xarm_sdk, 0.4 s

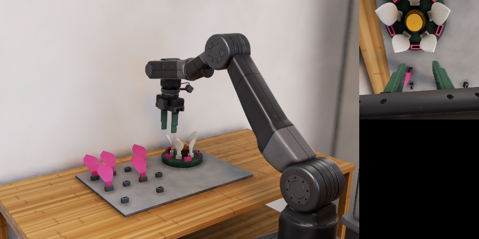R 727 66 960, -1 4 -100, -97 -22 0, 47. Base. Camera -652 755 1430, 85 -45 -27, -47 -88 1
arm.set_servo_cartesian([726.7, 66.1, 959.5, -179.8, 2.1, -77.0])
arm.set_gripper_position(361)
base.move(0.0, 0.0, 0.0)

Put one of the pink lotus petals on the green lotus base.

arm.set_servo_cartesian([744.6, 111.5, 963.9, -179.7, 1.0, -118.7])
arm.set_gripper_position(477)
base.move(-0.1, 0.1, 0.0)
